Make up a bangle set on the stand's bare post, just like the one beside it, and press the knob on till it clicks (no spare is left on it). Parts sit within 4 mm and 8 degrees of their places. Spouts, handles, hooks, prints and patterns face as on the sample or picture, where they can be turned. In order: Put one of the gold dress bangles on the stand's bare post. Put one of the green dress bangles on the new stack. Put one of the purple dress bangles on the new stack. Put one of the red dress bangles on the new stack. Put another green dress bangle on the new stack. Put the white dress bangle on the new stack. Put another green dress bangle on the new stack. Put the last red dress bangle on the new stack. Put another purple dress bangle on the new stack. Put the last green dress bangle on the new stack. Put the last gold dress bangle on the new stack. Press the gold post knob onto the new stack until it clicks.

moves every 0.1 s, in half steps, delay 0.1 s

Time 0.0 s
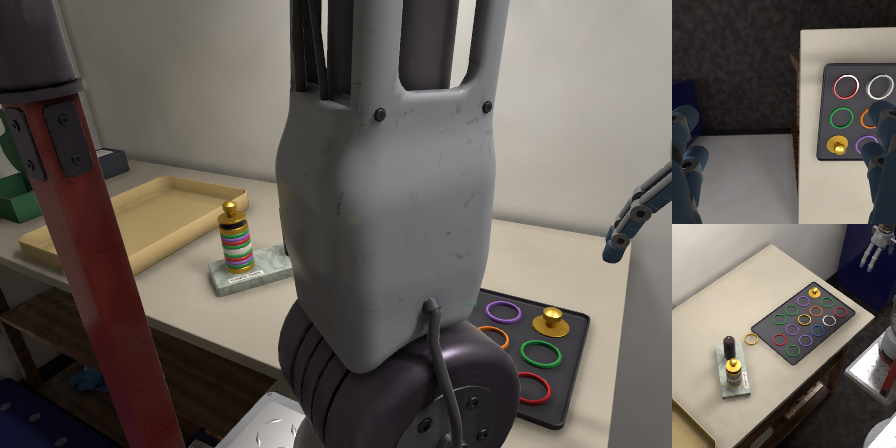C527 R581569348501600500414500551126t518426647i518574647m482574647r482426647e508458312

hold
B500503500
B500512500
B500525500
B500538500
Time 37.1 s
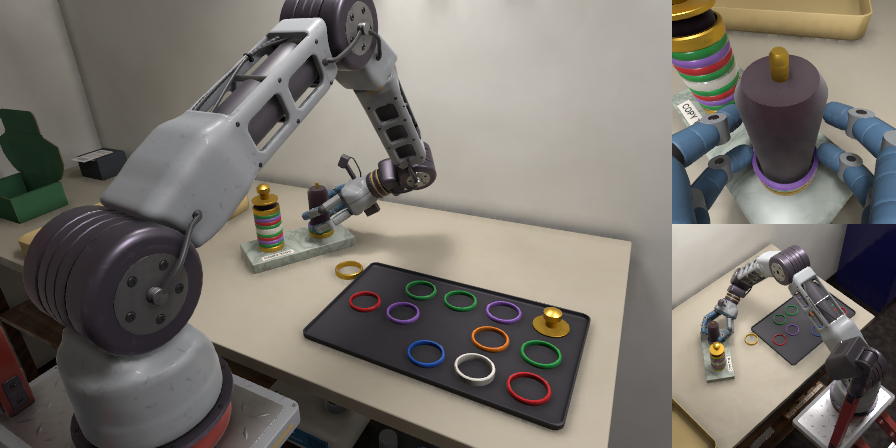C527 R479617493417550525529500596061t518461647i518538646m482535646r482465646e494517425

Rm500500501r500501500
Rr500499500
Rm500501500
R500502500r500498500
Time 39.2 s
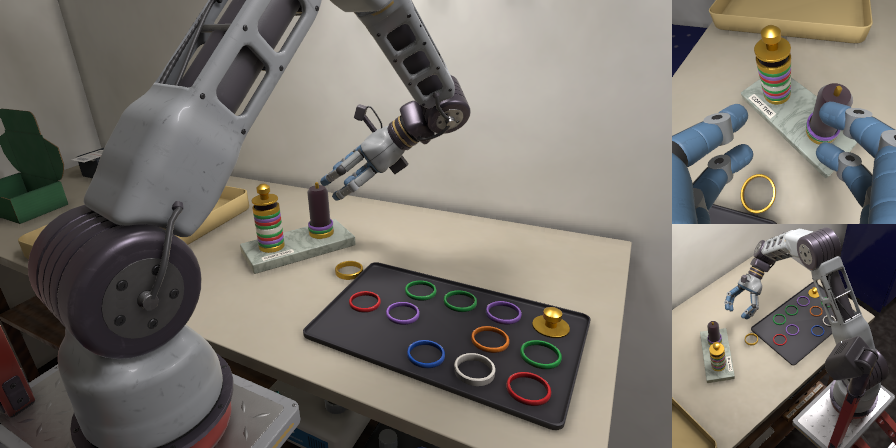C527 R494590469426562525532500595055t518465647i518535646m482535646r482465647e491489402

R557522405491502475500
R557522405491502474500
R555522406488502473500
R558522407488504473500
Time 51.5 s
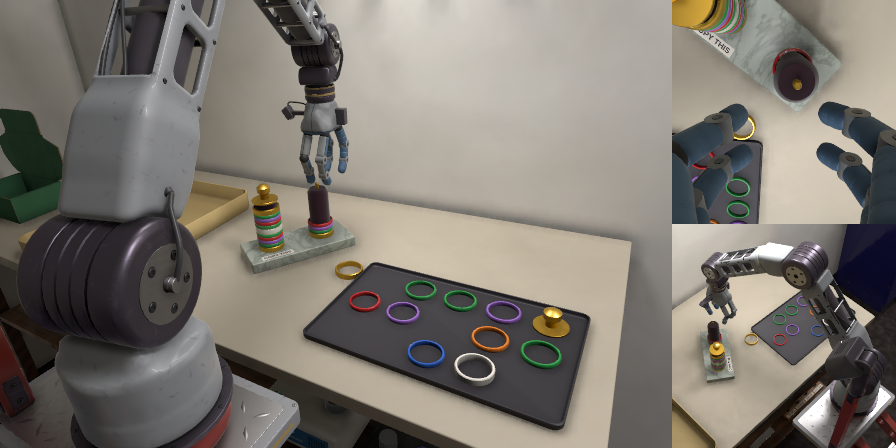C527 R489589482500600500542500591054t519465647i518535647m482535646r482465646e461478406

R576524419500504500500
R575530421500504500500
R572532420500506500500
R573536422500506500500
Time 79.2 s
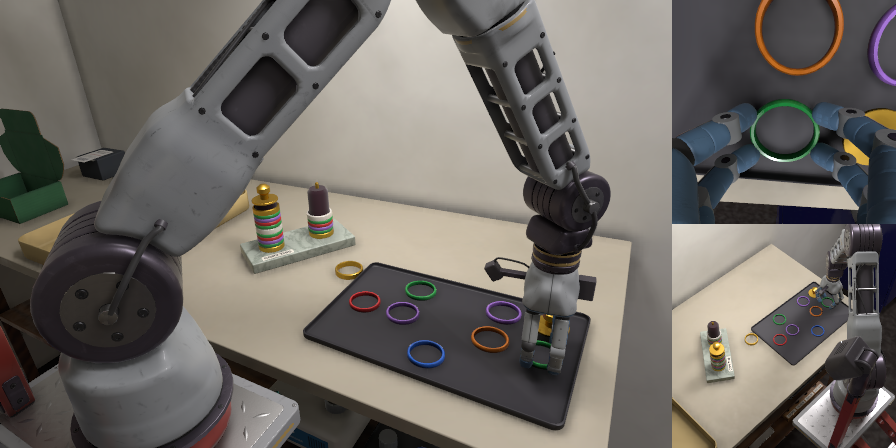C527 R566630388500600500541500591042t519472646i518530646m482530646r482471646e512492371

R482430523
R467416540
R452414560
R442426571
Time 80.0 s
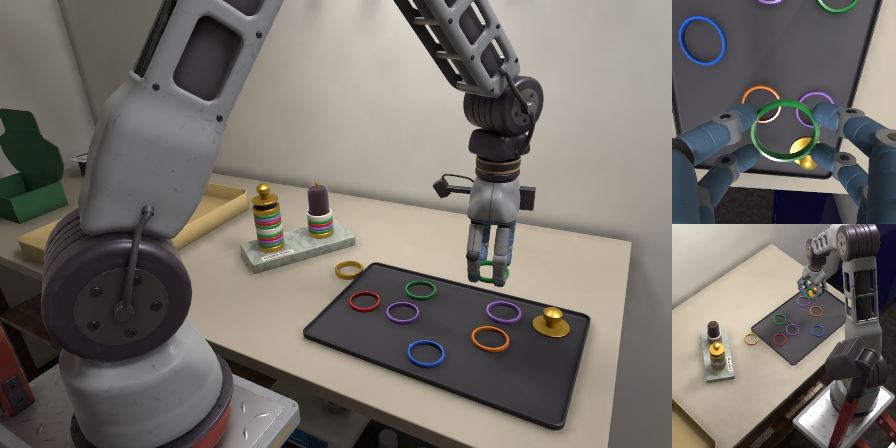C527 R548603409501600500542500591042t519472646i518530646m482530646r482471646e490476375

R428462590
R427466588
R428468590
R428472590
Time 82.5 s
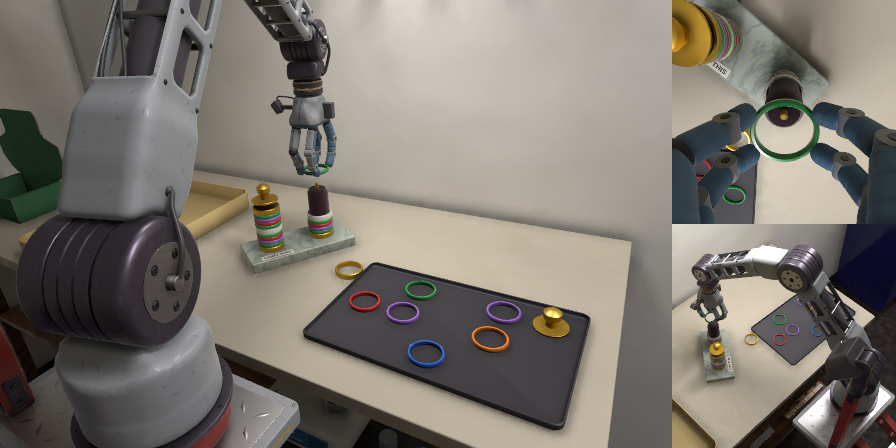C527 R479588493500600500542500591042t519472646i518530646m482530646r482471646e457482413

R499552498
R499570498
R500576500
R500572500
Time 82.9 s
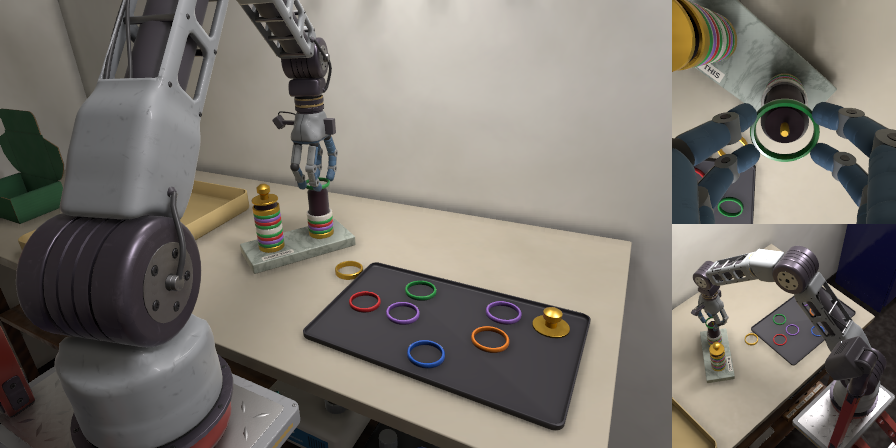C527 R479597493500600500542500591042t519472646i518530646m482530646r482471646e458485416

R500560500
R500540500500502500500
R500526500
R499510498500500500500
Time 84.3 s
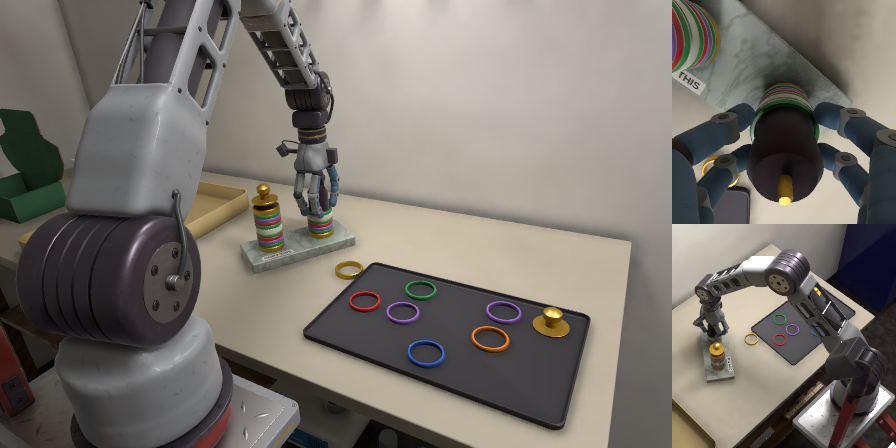C527 R479611493500600500542500591045t519470647i518531646m482531646r482470646e459490421

Rt500498500i500502500m500502500r500498500
Rt500497500i500501500m500502500r500498500
Rm500501500
hold
Rr500499500
hold
Ri500501500
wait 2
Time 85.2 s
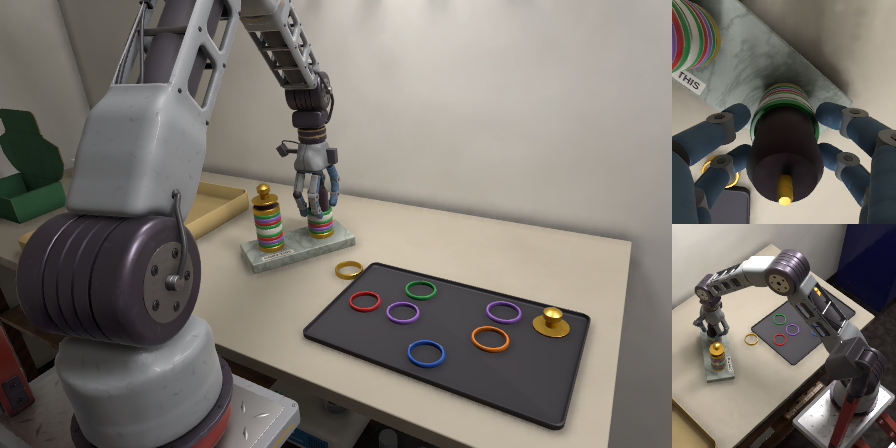C527 R479611493500600500542500591050t519467647i518533646m482533646r482467646e459490421

R500486500t500498500i500502500m500502500r500498500
R500468500
R500436500r500498500
R501416497
R510418472
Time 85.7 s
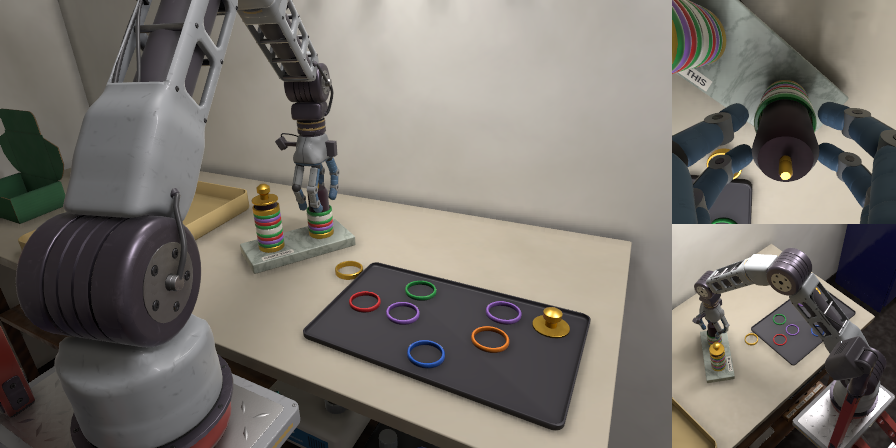C527 R479605493500600500542500591053t519465647i518534646m482534646r482466646e458488419

R520440441
R530474413
R532502403
R534524398
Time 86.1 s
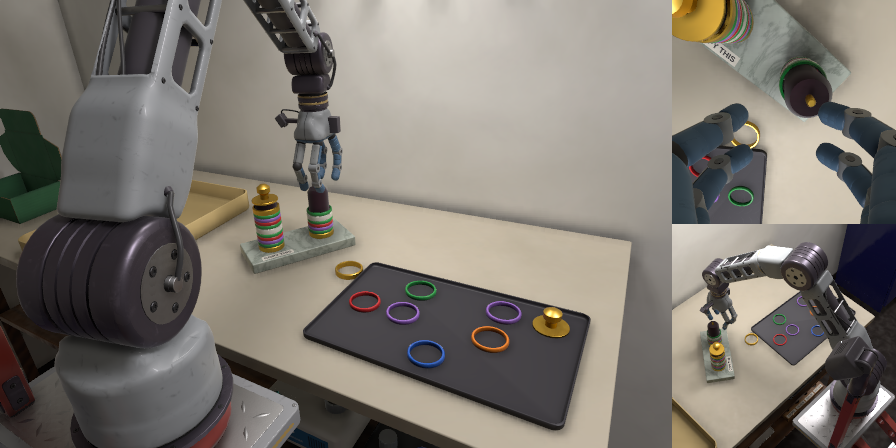C527 R483593483500600500542500591053t519465647i518534646m482535646r482465646e458479408

R532530399
R531536401
R532540403
R533546405
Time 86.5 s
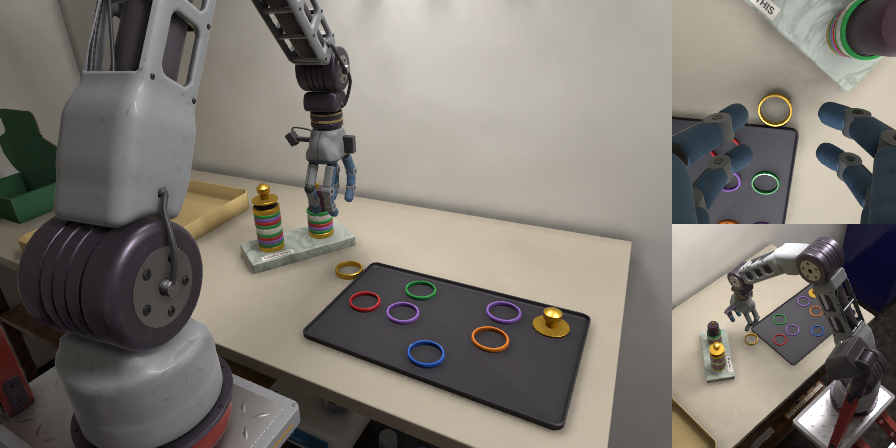C527 R489598463500600500542500591053t519465647i518534646m482535646r482465646e461473398

R531548406
R530552408
R529556411
R526558421
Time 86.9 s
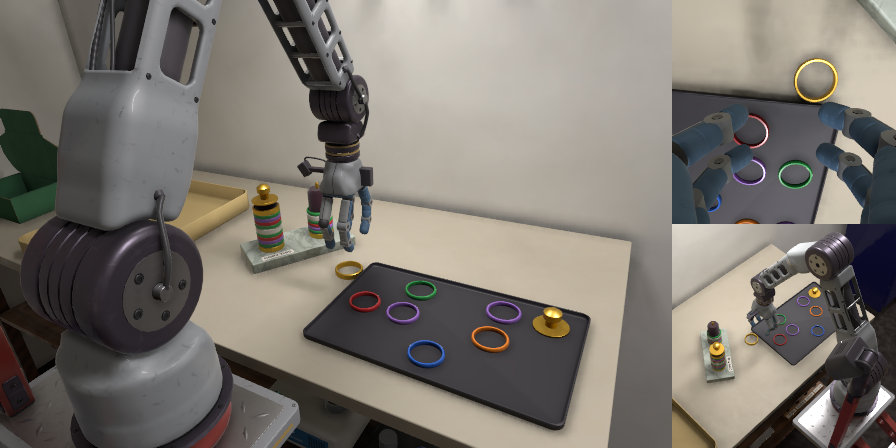C527 R496608444500600500542500591053t519465647i518534646m482535646r482465646e465472393

R521554432
R515542454
R508528473
R504514489
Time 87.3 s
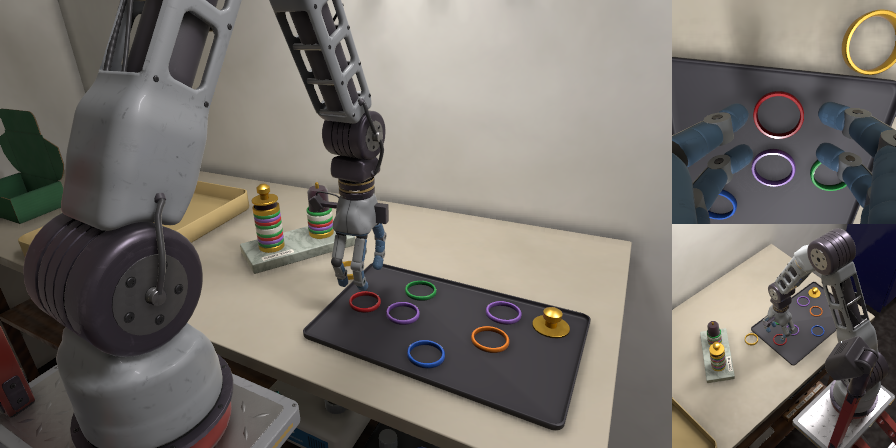C527 R500619430500600500542500591053t519465647i518534646m482535646r482465646e472474393

hold
hold
hold
R500506500
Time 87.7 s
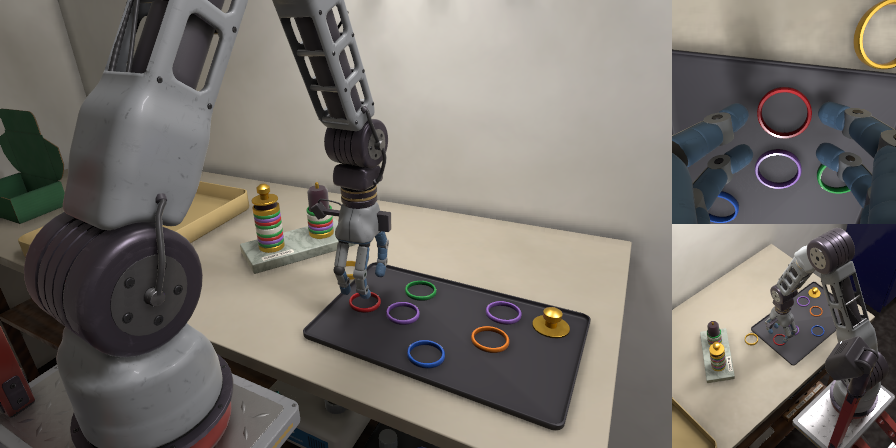C527 R501620429500600500542500591053t519465647i518534646m482535646r482465646e473475393

R502516499
R502530499
R502540499
R499540498
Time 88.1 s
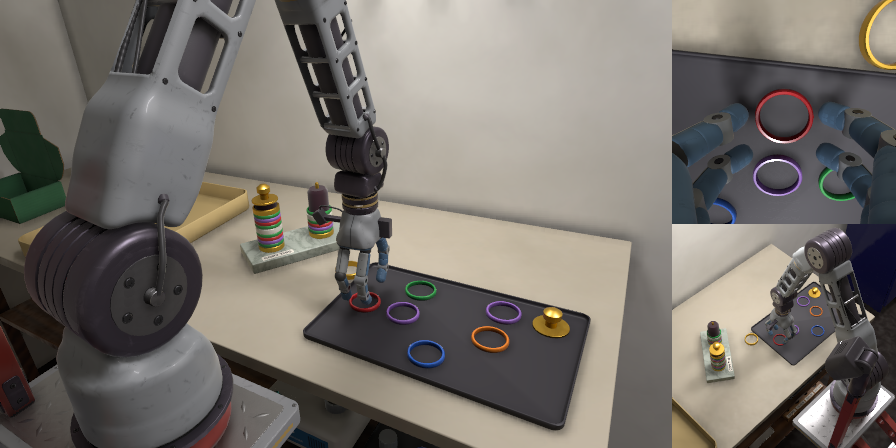C527 R501624429500600500542500591053t519465647i518535646m482535646r482465646e475477395

R499532498
R500520500
R501514502
hold
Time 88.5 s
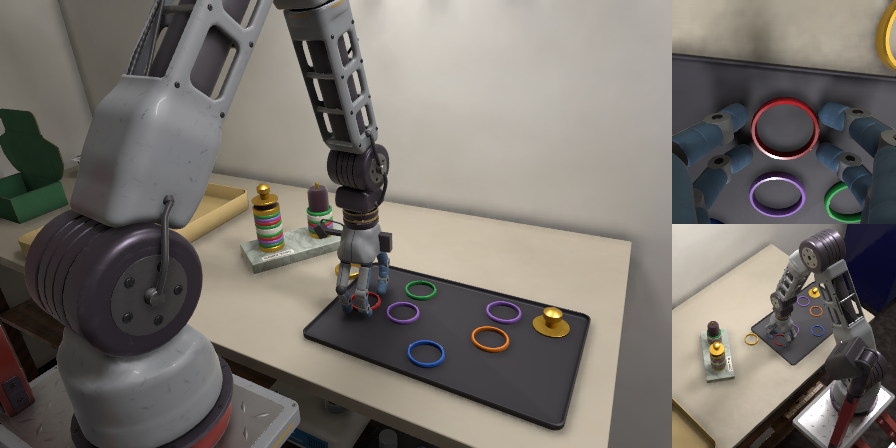C527 R501630429500600500542500591053t519465647i518534646m482534646r482465646e479481400

hold
Ri500501501m500501501
hold
Ri500502501m500502501
Rt500503500i500497500m500497500r500503500
R500504500t500505500i500495500m500495500r500505500
hold
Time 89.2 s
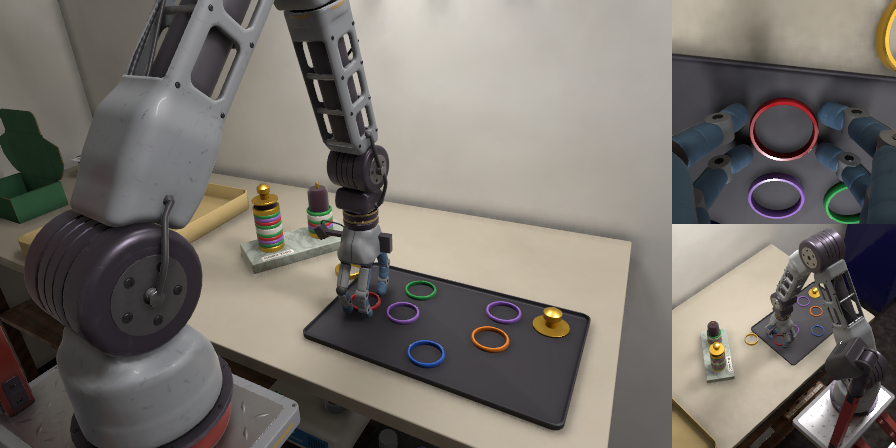C527 R501630429500600500542500591050t519468647i518533646m482533646r482467646e479481400

Rt500505500i500495500m500495500r500505500
Rt500501500i500499500m500499500r500501500
Rt500504499i500495499m500495499r500505499
hold
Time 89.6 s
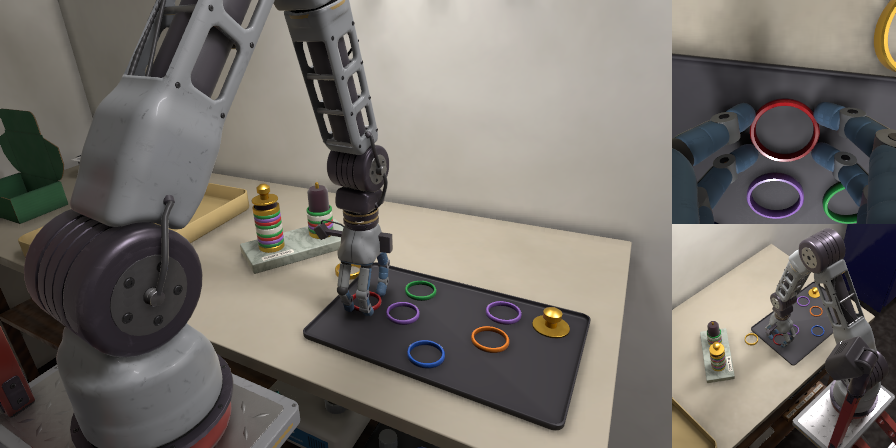C527 R501631429500600500542500591043t519471646i518530646m482530646r482471646e479481400

R499504498i500494499m500494499
hold
Rm500495500
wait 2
R499502498
R499496498
R498478501
R498456505
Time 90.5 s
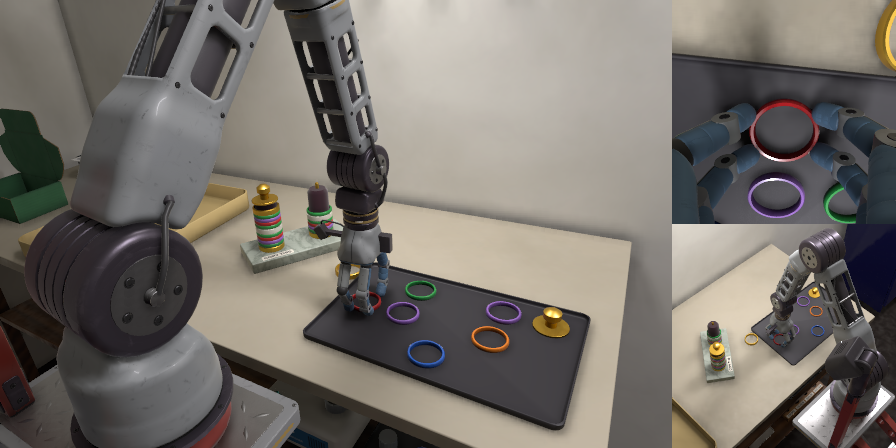C527 R501629429500600500542500591042t519471646i518529646m482529647r482471646e478480399

R495426518
R489408531
R484400548
R480406563
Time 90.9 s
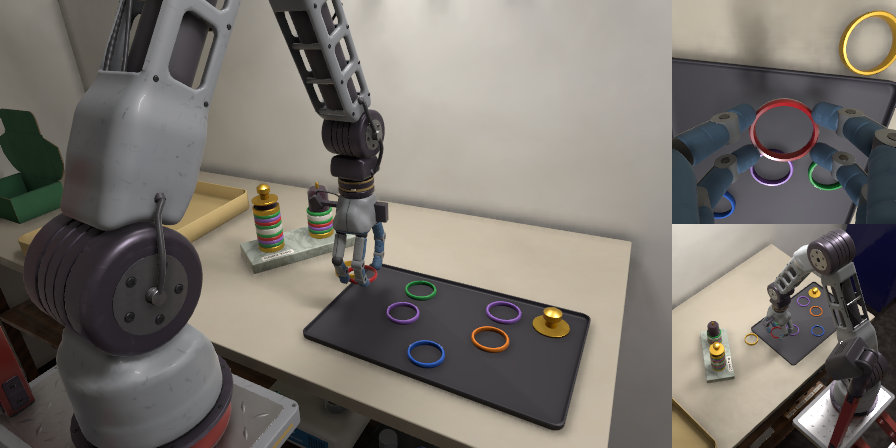C527 R500615433500600500542500591042t519471646i518529646m482529647r482471646e471474393

R475416578
R472426586
R471438593
R468444597
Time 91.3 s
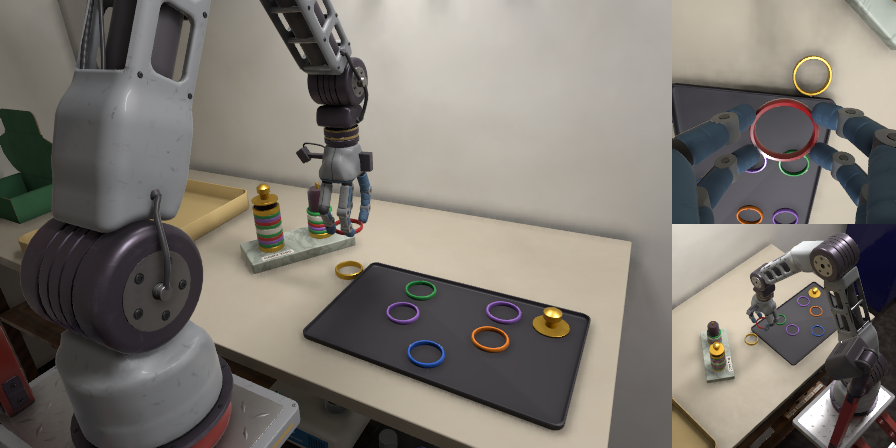C527 R494597451500600500542500591042t519471646i518529646m482529647r482471646e461470391

R467454604
R466462607
R465474609
R464480607
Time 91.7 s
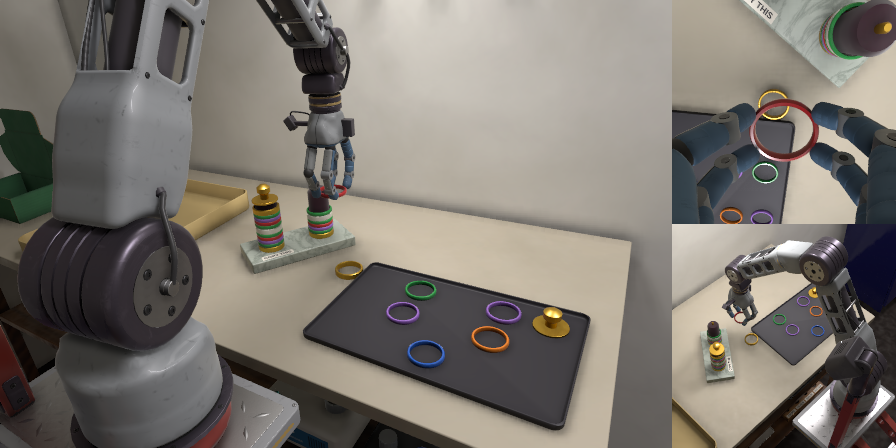C527 R488589469500600500542500591042t519471646i518529646m482529647r482471646e459472396

R465490605
R469496594
R478502569
R486502543
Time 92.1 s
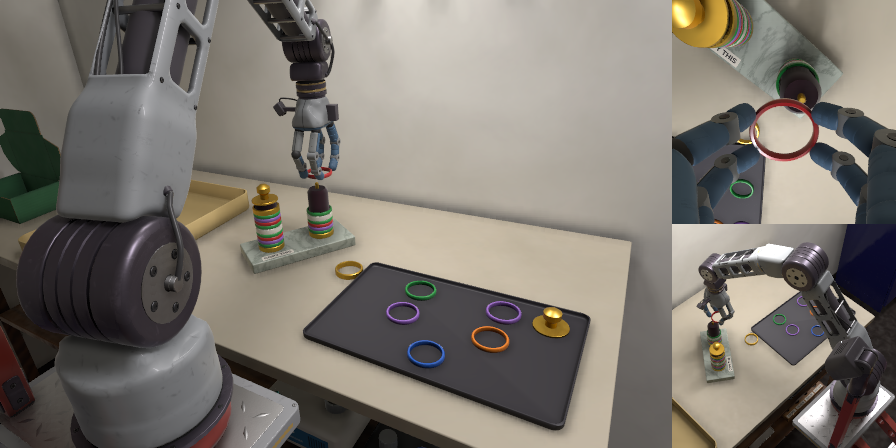C527 R481587489500600499542500591042t519471646i518529646m482529647r482471646e457479408

R494502520
hold
R500500500
hold
hold
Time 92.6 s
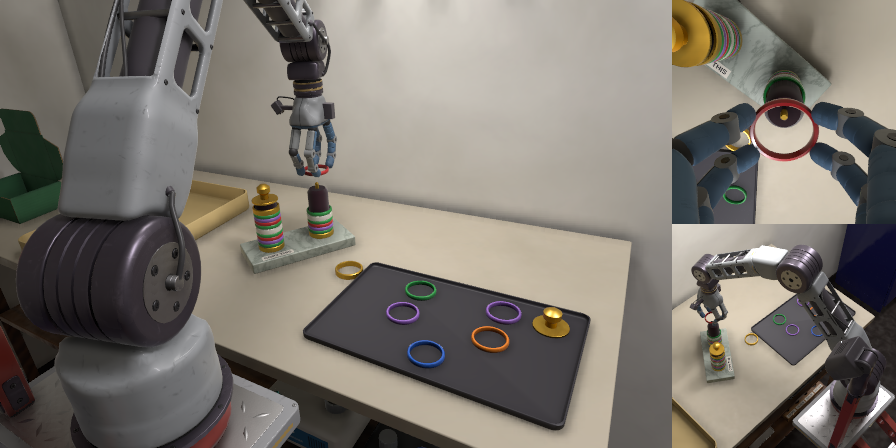C527 R479588493500600500542500591042t519471646i518529646m482529647r482471646e457482412

R500506500
R500516500
R500534500
R500548500
R500564500
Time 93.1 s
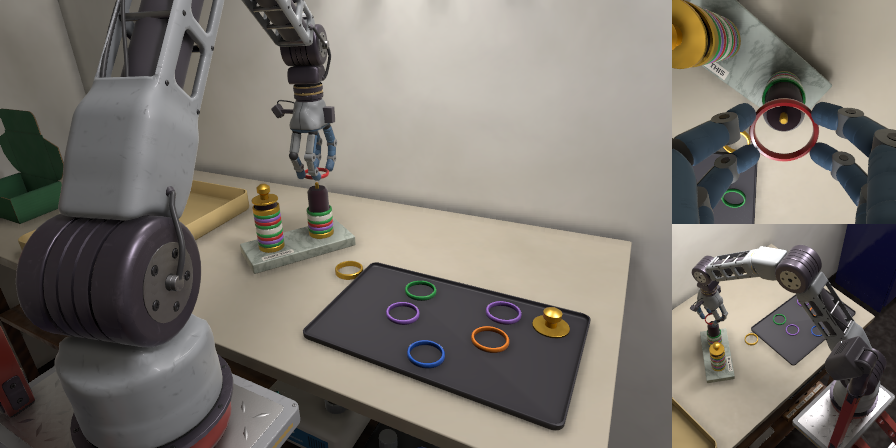C527 R479591493500600500542500591042t519471646i518529646m482529647r482471646e457483413

R500570500
R500566500
R499554498
R500538500
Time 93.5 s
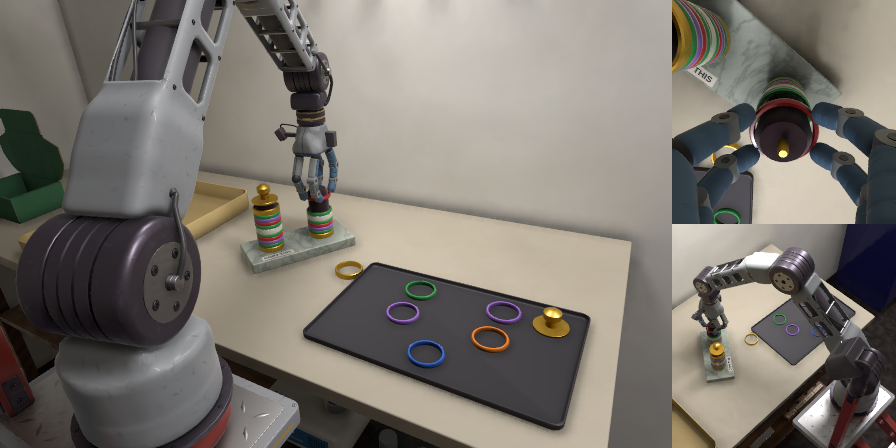C527 R479605493500600500542500591042t519471646i518529646m482529647r482471646e459488419

R500524500
hold
hold
hold
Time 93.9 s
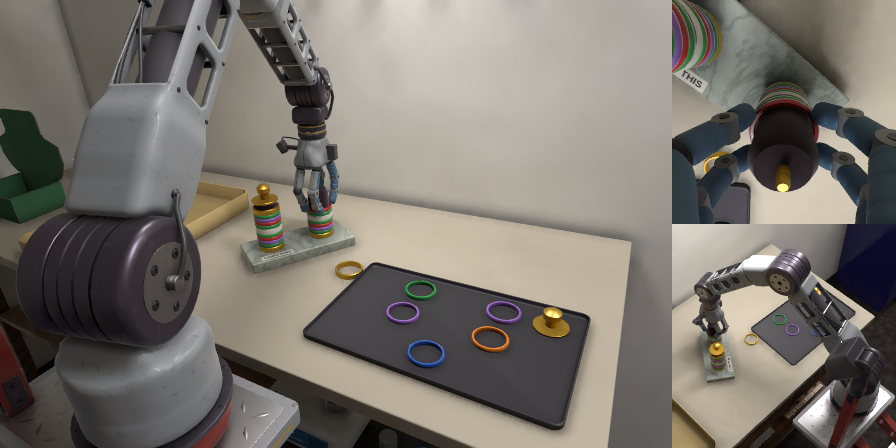C527 R479609493500600500542500591042t519471646i518529646m482529647r482471646e459490421

Rt500502500i500498500m500498499r500501500
Rt500499500i500499500m500499500r500501500
Ri500501500m500501500r500499500
Rt500499500
Rt500499500i500501500m500502500r500499500
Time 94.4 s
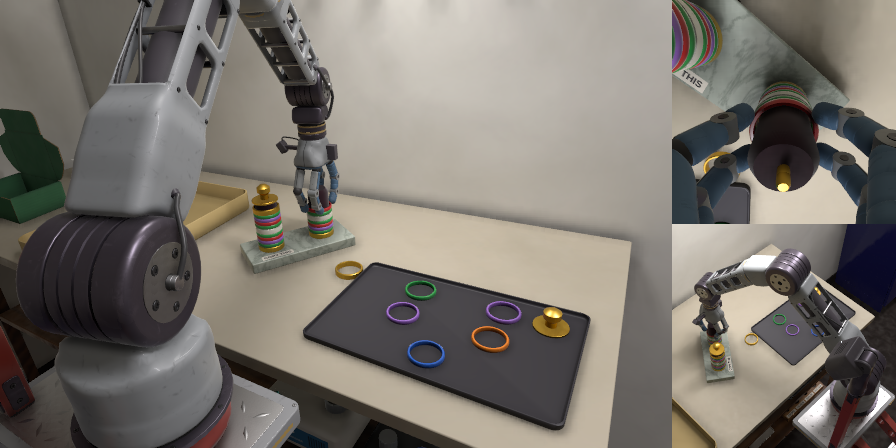C527 R479609493500600500542500591044t519470646i518530646m482530647r482470646e459490421

Ri500502500r500498500
Rt500498500i500502500m500502500
Rm500502500
Rr500499500
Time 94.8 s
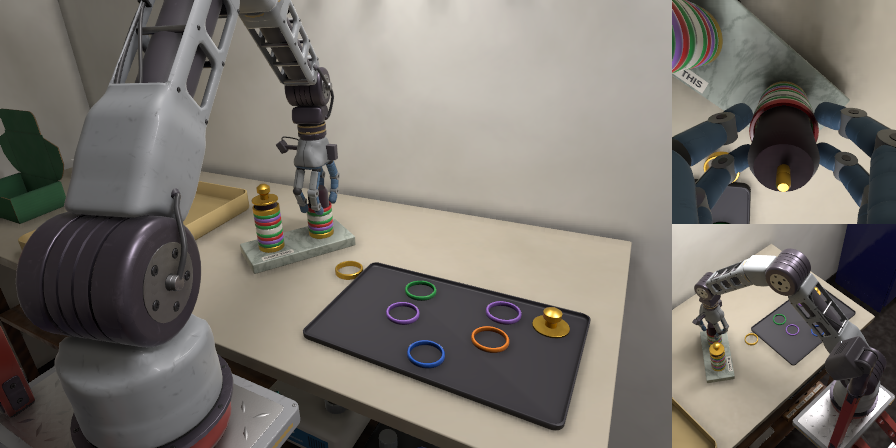C527 R479609493500600500542500591048t519468646i518532646m482532647r482468646e459490421

Rr500499500
Rt499499500i500501500
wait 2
R500486500t500498500i500503500m500502500r500497500
R500466500
R500434500m500502500
R503414497t500499500
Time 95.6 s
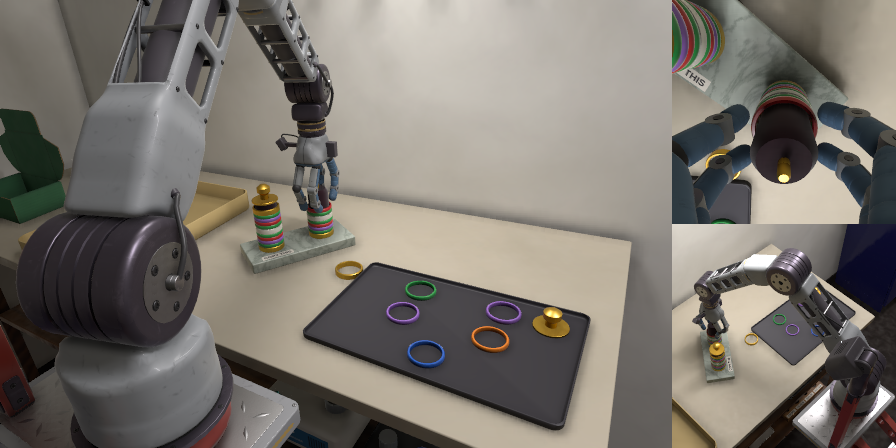C527 R479606493500600500542500591053t518466646i518534646m482534646r482466646e459489419

R517418469
R532444438
R545478413
R548504405
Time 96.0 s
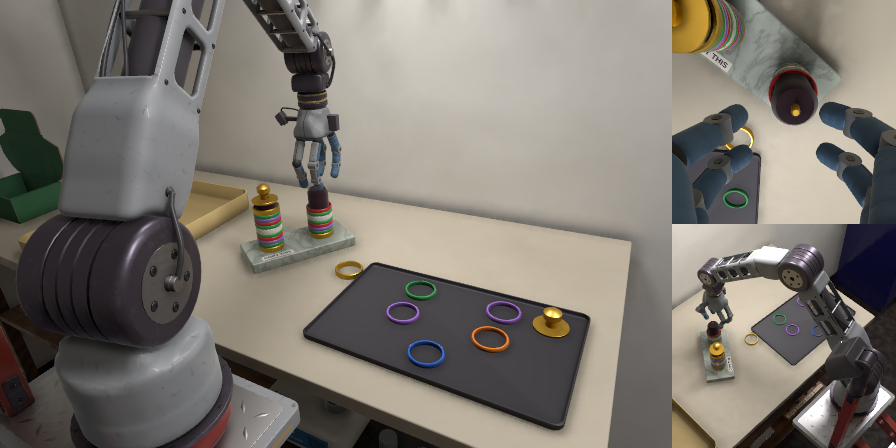C527 R483591485500600500542500591054t518465646i518535646m482535646r482465646e459478407

R550522400
R548528400
R548532400
R549534402
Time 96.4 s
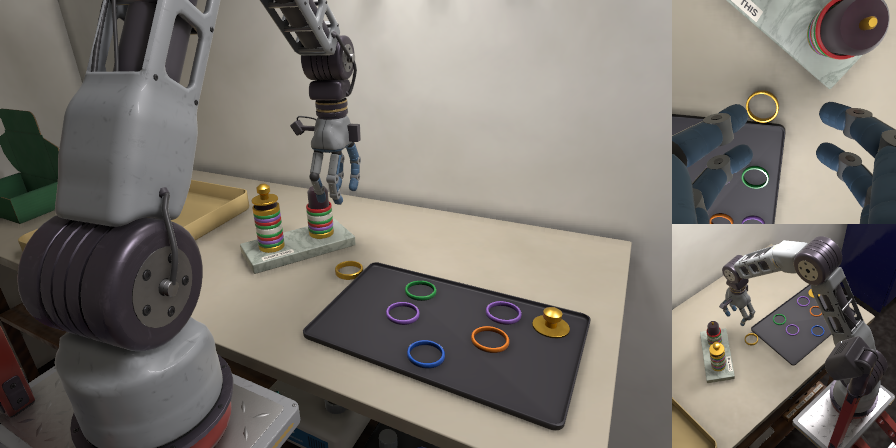C527 R493595465500600500542500591054t518465646i518535646m482535646r482465646e463474397

R548538405
R546542406
R546544406
R546546406
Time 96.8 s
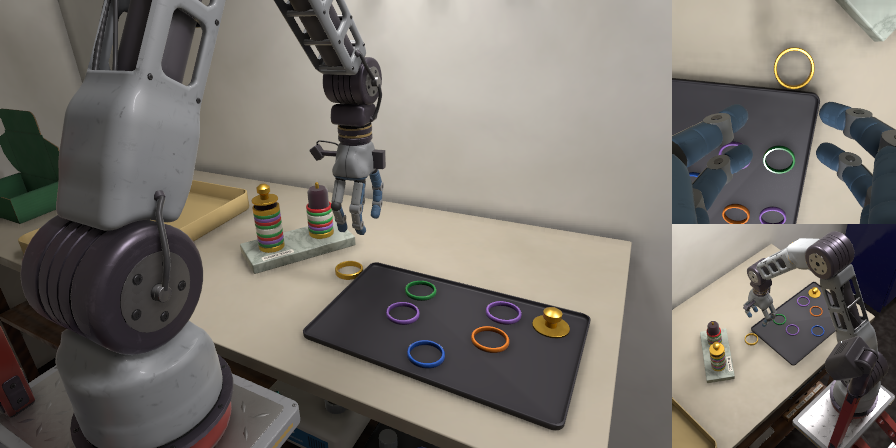C527 R503603446500600500542500591054t518465646i518535646m482535646r482465646e468472391

R545550408
R544552411
R541552419
R535548430
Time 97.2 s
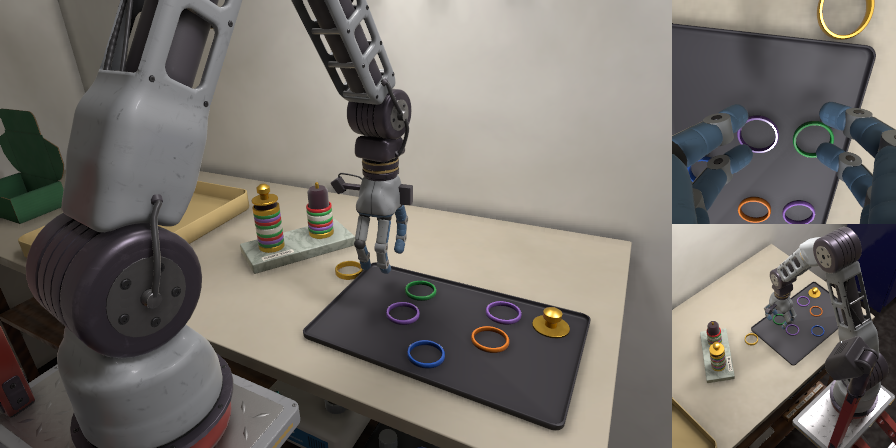C527 R511612430500600500542500591054t518465646i518535646m482535646r482465646e475473389

R524540450
R515526469
R507514486
hold
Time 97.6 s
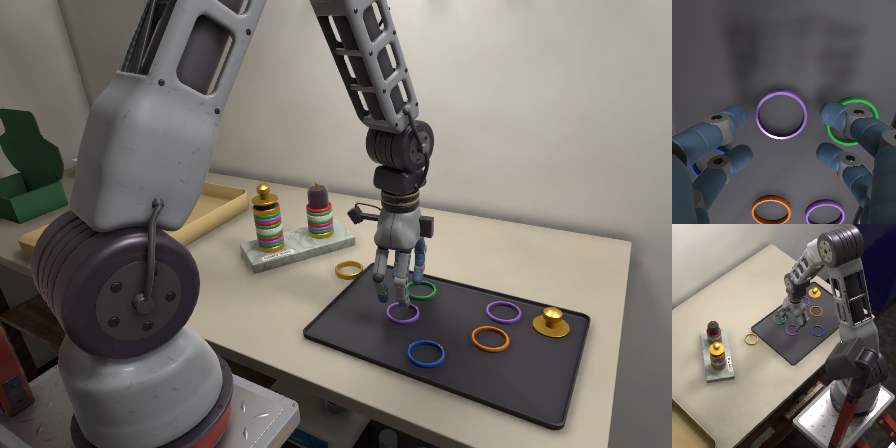C527 R517620419500600500542500591054t518465646i518535646m482535646r482465646e482476387

R500500500
hold
hold
R500508500
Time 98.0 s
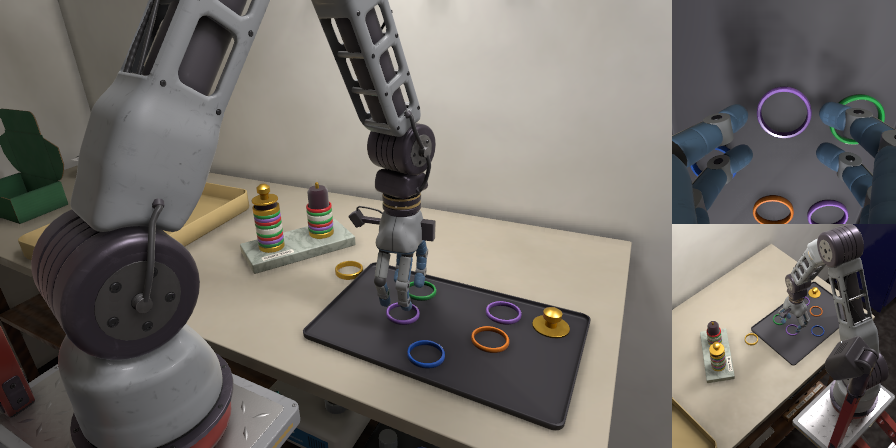C527 R517620419500600500542500591054t518465646i518535646m482535646r482465646e482476387

R500516500
R500530500
R499538498
R500540500
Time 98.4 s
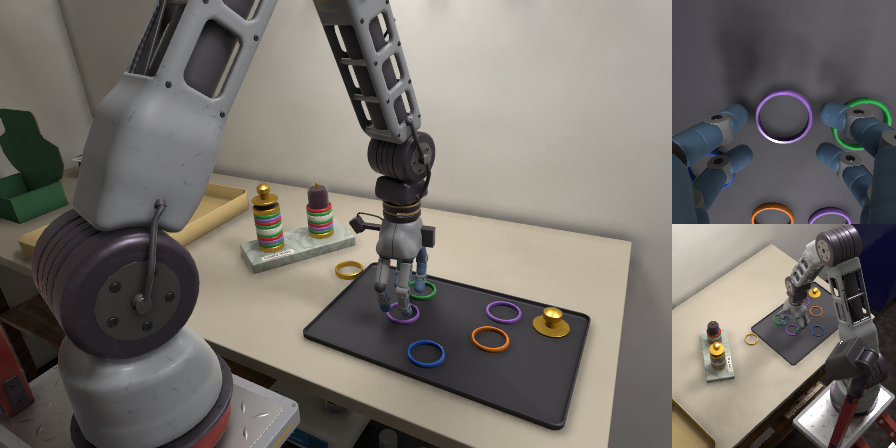C527 R517624419500600500542500591054t518465646i518535646m482535646r482465646e484478389

R499532498
R500522500
R500514500
hold
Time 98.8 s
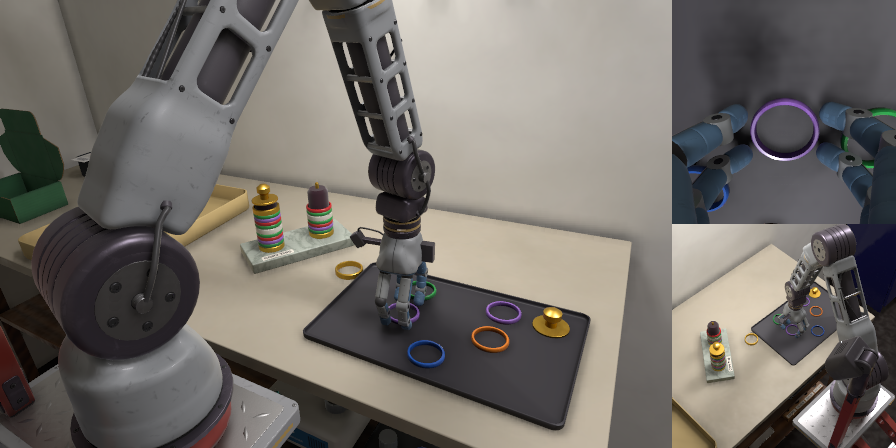C527 R517630419500600500542500591054t518465646i518535646m482535646r482465646e488482392

R500504500
Ri500500501
Rm500502501
Rr500500501
Rt500503500i500497500m500497500r500503500
Rt500505500i500495500m500495500r500505500
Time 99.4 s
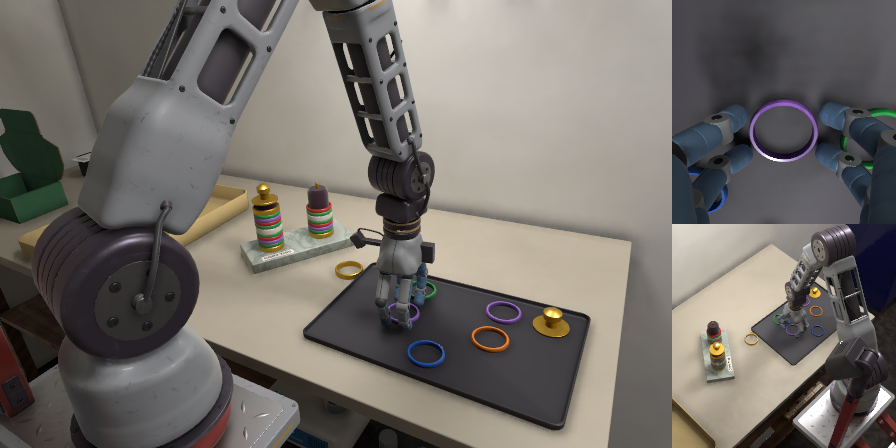C527 R517630419500600500542500591053t518465646i518535646m482534646r482465646e488482393

Rr500505500
Rt500505500i500495500r500505500
Rt500504500i500495500m500496500r500505500
Rt501500500
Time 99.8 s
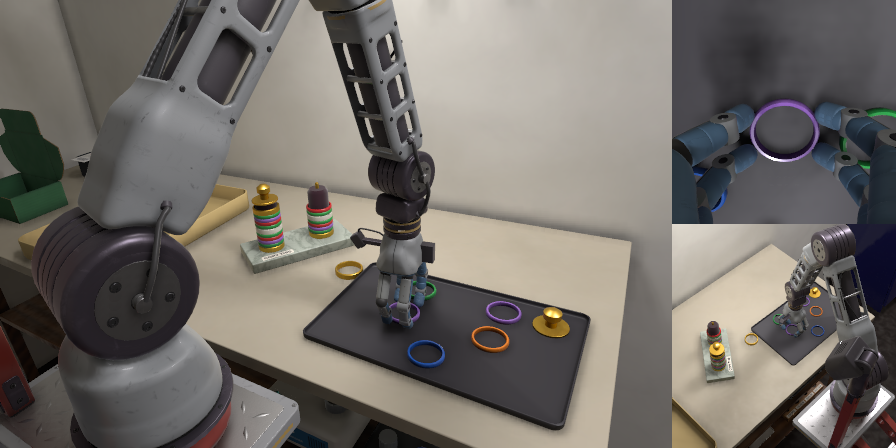C527 R517630419500600500542500591045t518471647i518531646m482531646r482470646e488482393

Rt500503499i500495499m500495499r500504499
hold
hold
Ri500497500r500502500
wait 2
R499500498
R499494498
R498478501
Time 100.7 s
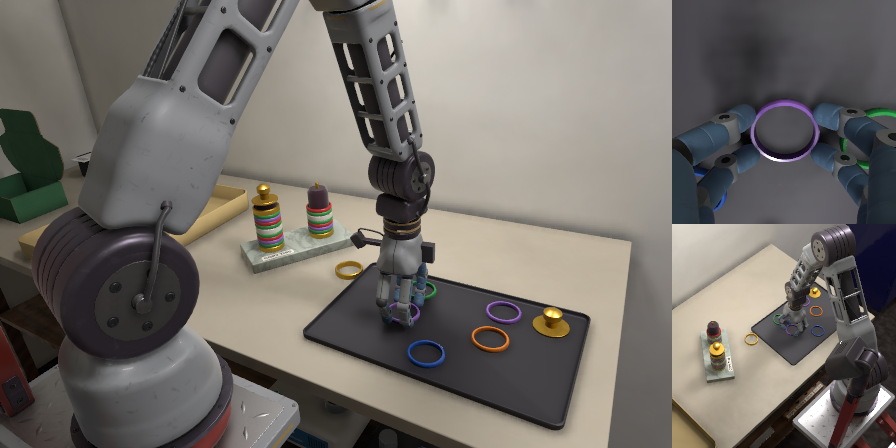C527 R517630419500600500542500591043t518471646i518530646m482530646r482471646e488482392

R497454508
R492426521
R483408536500502500500
R473404553500504500500
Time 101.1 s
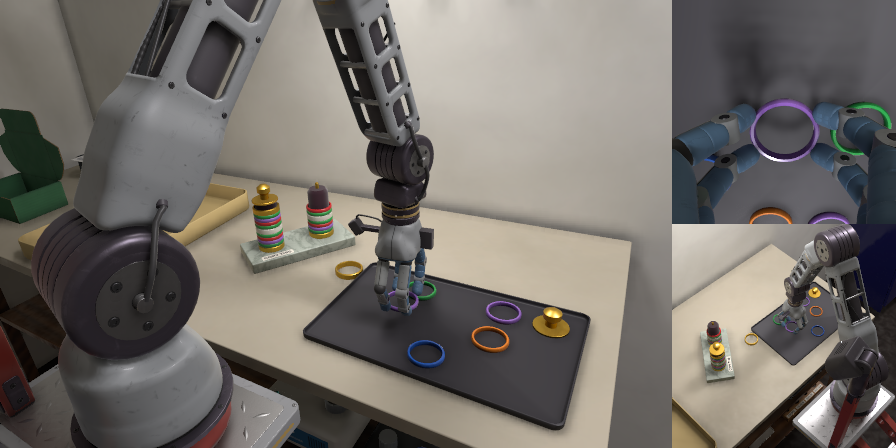C527 R516620421500600500542500591043t518471646i518530646m482530646r482471646e479475388

R467410569500504500500
R461422580501506502500
R458432588501506502500
R453442593500506500500
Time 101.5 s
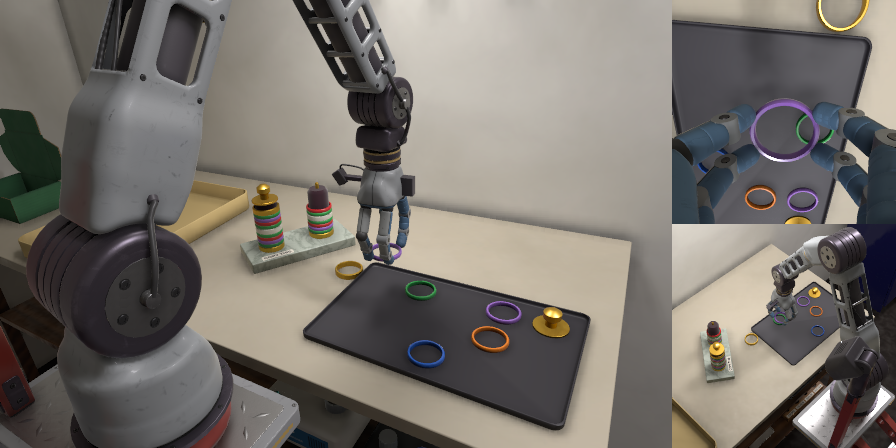C527 R509602435500600500545500589043t518471646i518530646m482530646r482471646e468470386

R453448597500504500500
R450456600500506500500
R451464602501506502500
R447472604501506502500
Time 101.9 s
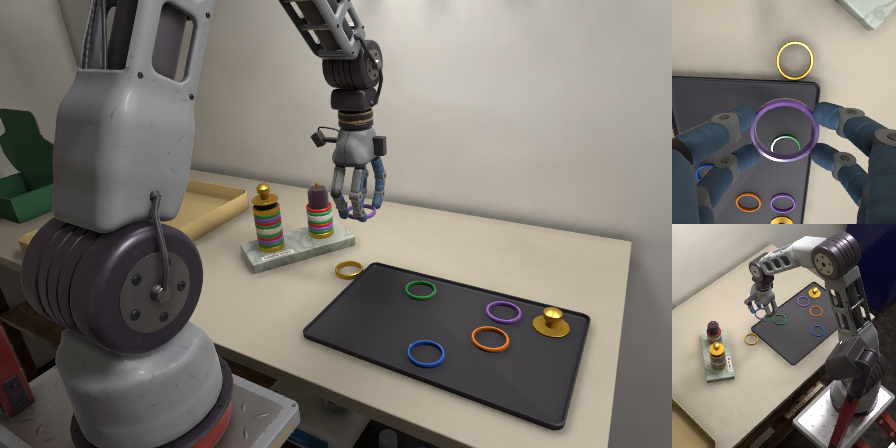C527 R500593452500600500548500588043t518471646i518530646m482530646r482471646e463470390

R449476603
R448482606500504500500
R448488606502506499500
R450496600
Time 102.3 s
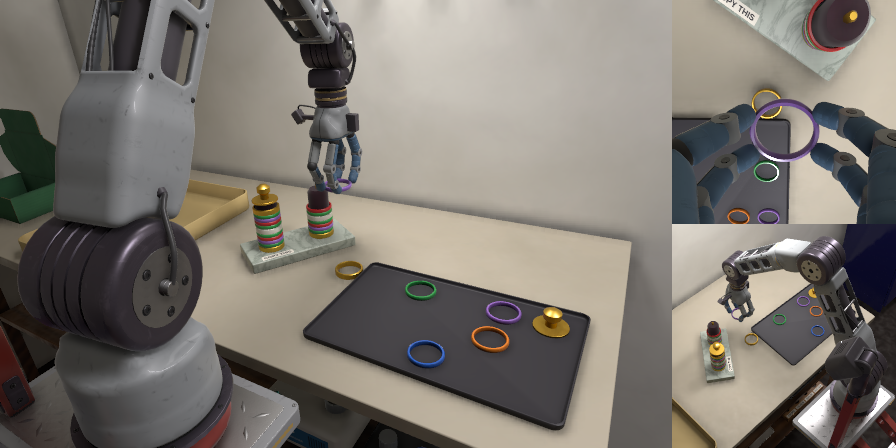C527 R488588475500600499551500586043t518471646i518530646m482530646r482471646e459476403

R454498590
R466502567500502500500
R478502545
R491502519
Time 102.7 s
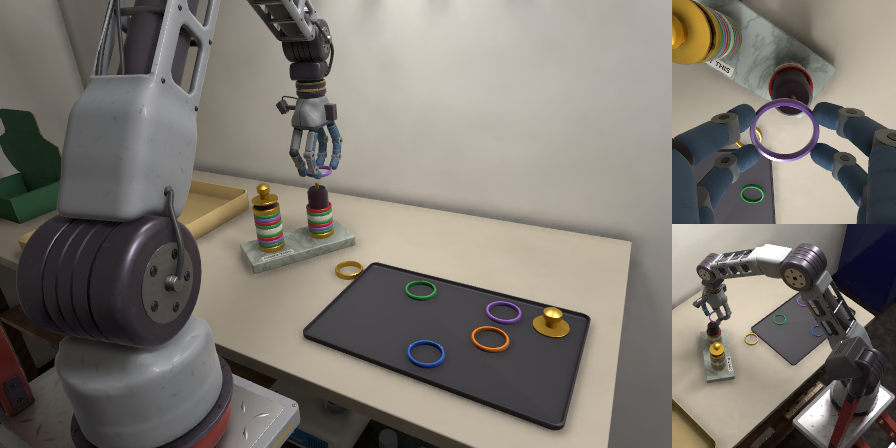C527 R480587491500600500553500585043t518471646i518530646m482530646r482471646e456481412

hold
hold
R500506500
R500514500
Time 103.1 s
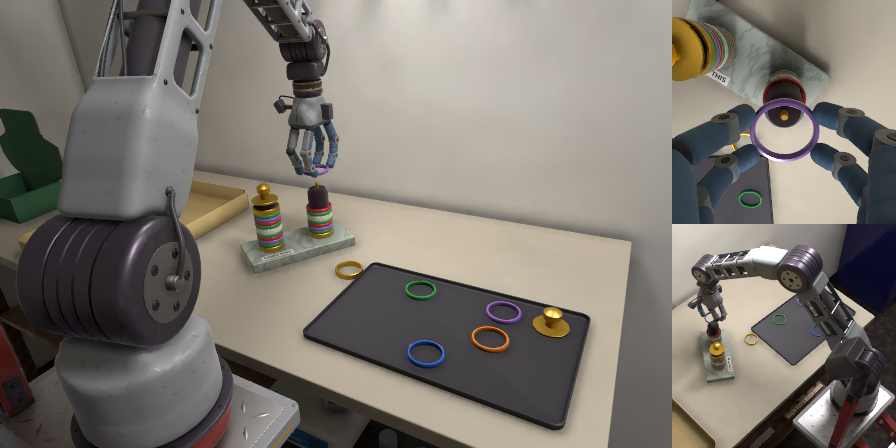C527 R479588493500600500553500585043t518471646i518530646m482530646r482471646e456482412

R500530500
R500544500
R500558500
R498564501
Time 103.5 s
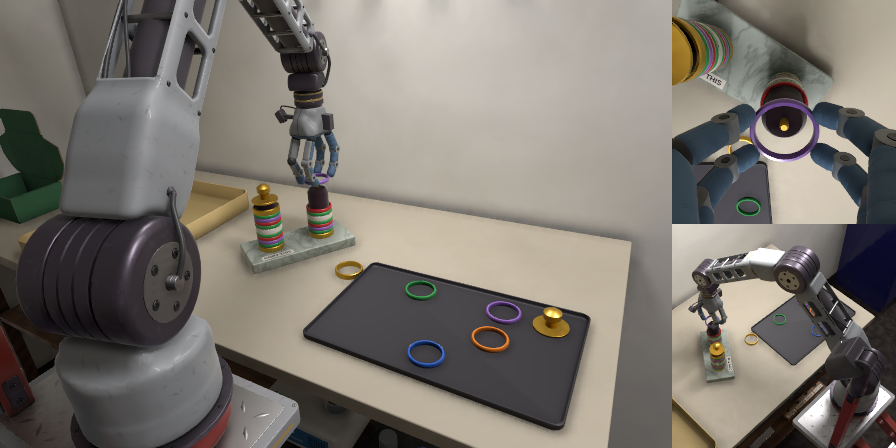C527 R479594493500600500553500585043t518471646i518530646m482530646r482471646e457483414

R500560500
R499550498
R499534498
R500520500
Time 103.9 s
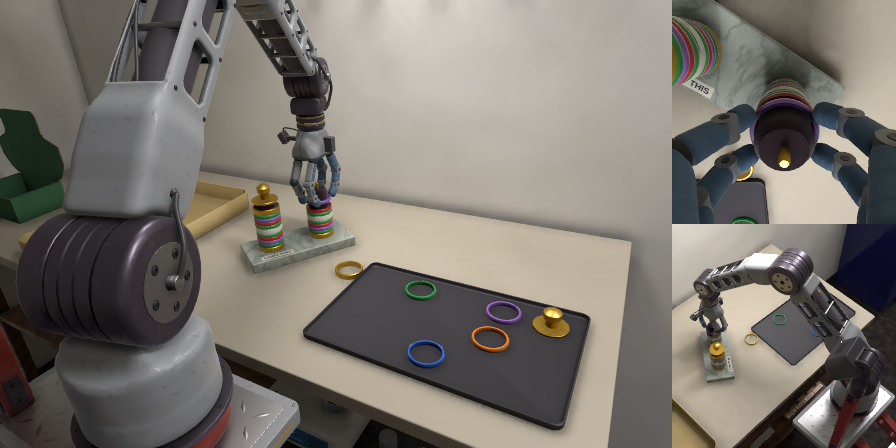C527 R479605493500600500553500585043t518471646i518530646m482530646r482471646e458488419

R500510500
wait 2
Rt500502500m500497500
Rt500501500i500499500m500499500r500501500
Rt500499500i500501500m500501500r500499500
hold
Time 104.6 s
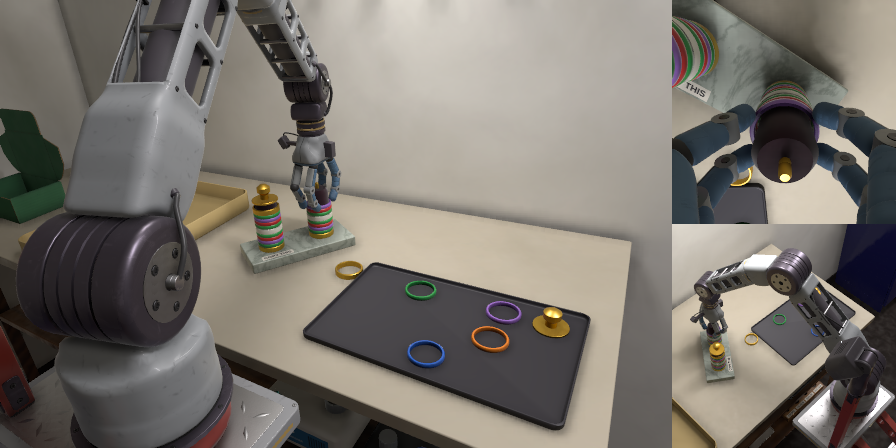C527 R479607493500600500553500585045t518470646i518531646m482531646r482470646e458489420

Rt500499500i500501500m500501500r500499500
Rt500499500i500502500m500501500r500498500
Rt500498500m500502500r500498500
hold
Rr500498500
Rt500499500
hold
Rt500499500
